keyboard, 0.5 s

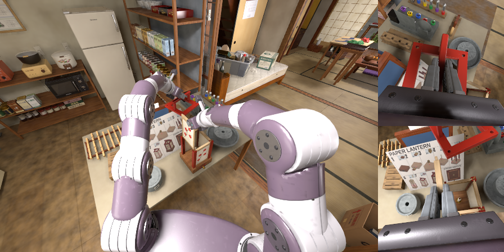R 9 478 494, -40 71 58, 82 0 57, 11. L -42 465 714, 45 72 53, 77 -1 -64, 14. Base. Camera 1668, 0 71 70, 100 0 0

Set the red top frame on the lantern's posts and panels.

R> f12 x11 L> x13
